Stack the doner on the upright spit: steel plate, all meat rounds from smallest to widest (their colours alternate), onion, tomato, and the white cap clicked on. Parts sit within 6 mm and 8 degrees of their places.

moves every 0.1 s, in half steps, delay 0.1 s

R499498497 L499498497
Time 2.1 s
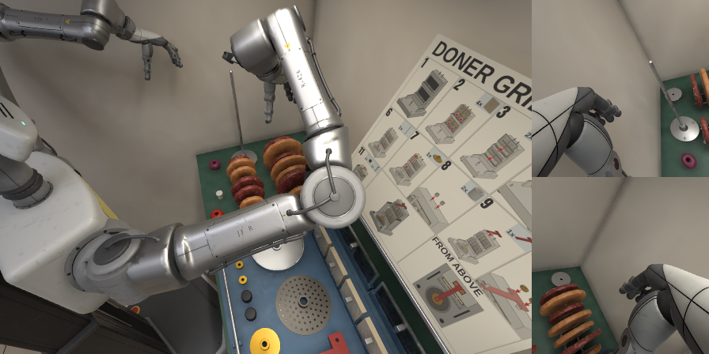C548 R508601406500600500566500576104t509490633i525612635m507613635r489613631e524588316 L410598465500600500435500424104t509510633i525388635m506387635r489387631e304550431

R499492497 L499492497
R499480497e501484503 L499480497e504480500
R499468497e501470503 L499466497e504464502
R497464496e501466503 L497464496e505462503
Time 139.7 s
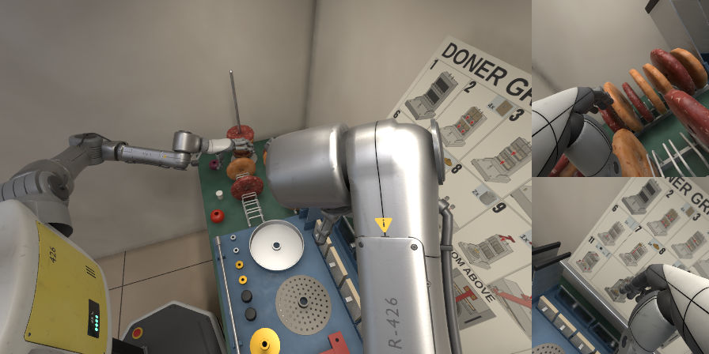C548 R532595309500600500589500546104t509490633i525612635m507613635r489613631e514581219 L464690440537592510411538475104t506534619i525364619m506364619r489364615e334646421

L509558500
L507546499
L505534498
L501516498
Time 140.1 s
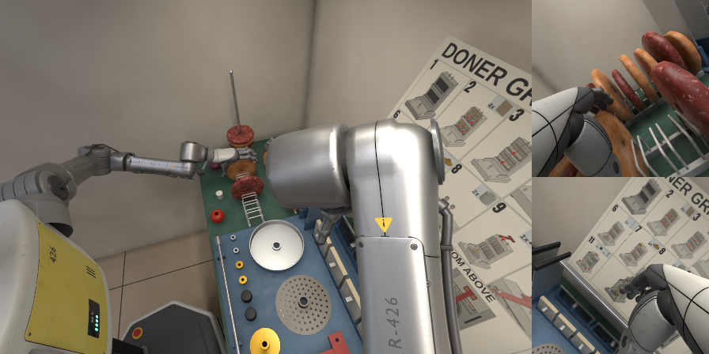C548 R532594309500600500589500546104t509490633i525612635m507613635r489613631e514581219 L466702440537592510411538475104t506535618i525364619m506364619r489364615e338656417

Lt500498501
L501500498
L501498498500502500500t500500499i500503502m500502501r500502502
Lt500501499i500506505m500505504r500505505
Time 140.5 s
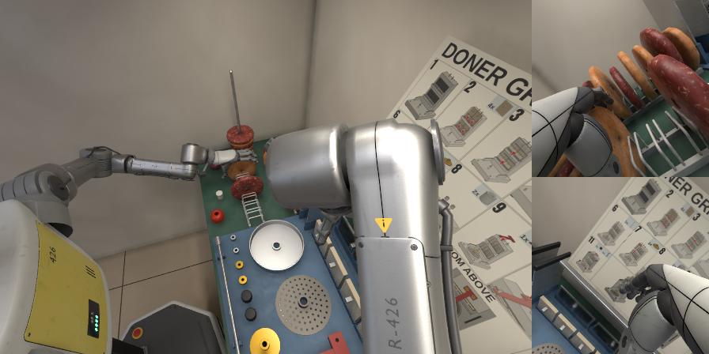C548 R532595309500600500589500546104t509490633i525612635m507613635r489613631e514581219 L466704440537592510411538475104t506535618i525364619m506364619r489364615e338658416

Li500509507m500508507r500508507
L498498499i500511508m500510508r500510508
Li500511508m500511509r500511508
Li500511508m500512508r499512507
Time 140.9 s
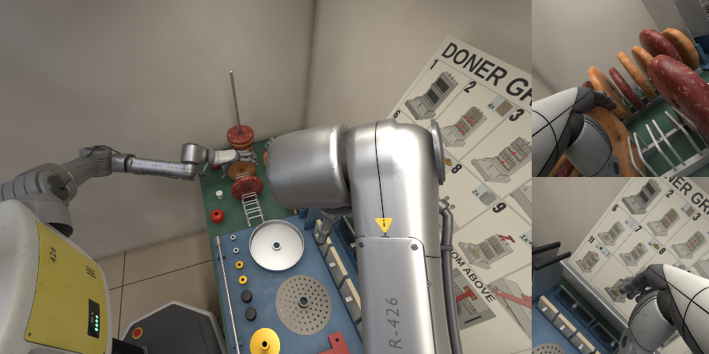C548 R532595309500600500589500546104t509490633i525612635m507613635r489613631e514581219 L466704440537592510411538475104t506536617i525375627m506373626r489373623e338657416

Li500511507m500499498r499512507
Lt500497502i500505502m500503500r500505503
Lt499491506i500503500m500505500
Lt499486509i500505500m500510503
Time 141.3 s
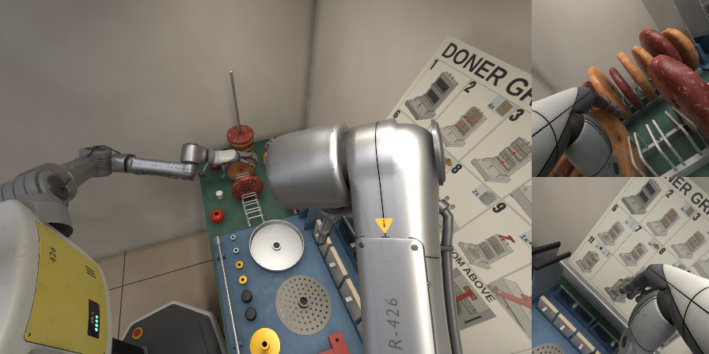C548 R532595309500600500589500546104t509490633i525612635m507613635r489613631e514581219 L466704440537592510411538475104t506536617i525386634m506374628r489385630e338657416

Lt498485509i500506501m500511503
Lt498486506i500509502m500514504r500501500
Lt497491503i500512504m500520506r500505501
Lt497488504i500511504m500521506r500508501
